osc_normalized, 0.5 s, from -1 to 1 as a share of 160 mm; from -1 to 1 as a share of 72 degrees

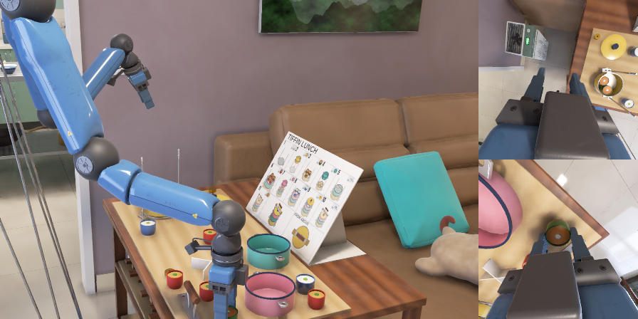R 420 -513 846, 0 0 -100, -66 -76 0, 47. L 484 382 1130, 41 16 -90, 2 -99 -17, 51. Base. Camera 3 -1484 1539, 39 87 -31, 91 -40 3

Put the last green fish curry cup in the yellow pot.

[-0.001, 0.036, 0.167, 0.000, 0.000, 0.000, 0.18, 0.000, 0.000, 0.000, 0.000, 0.000, 0.000, -0.08, 0.000, 0.000, 0.000]
